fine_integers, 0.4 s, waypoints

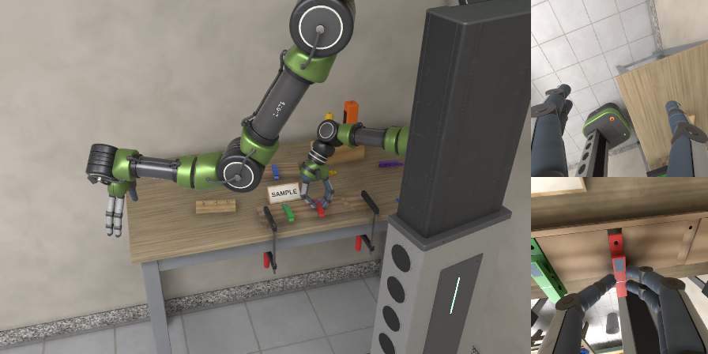R 402 1 45, -20 -5 -98, -21 -97 9, 11, tips 0 -13 145, 12 16 146, -12 15 146. L 470 591 164, 10 2 -99, 79 -61 7, 126, tips 0 75 145, 12 -74 147, -12 -74 147. Base. Camera -779 784 1038, 75 -38 -53, -46 -89 -1
40228,76,4500,30394,-3389,-3067,1105,0,-1292,14495,1151,1551,14603,-1152,1494,14633,46991,59082,16427,27862,13786,1575,12610,0,7518,14543,1151,-7409,14653,-1151,-7409,14653,0,0,0

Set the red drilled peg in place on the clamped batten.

40297,-30,4284,30412,-3370,-3091,0,0,-386,14085,1152,836,14372,-1151,624,14333,47038,59114,16392,27864,13782,1595,12610,0,7519,14542,1151,-7410,14652,-1151,-7410,14652,-83,-1,-1
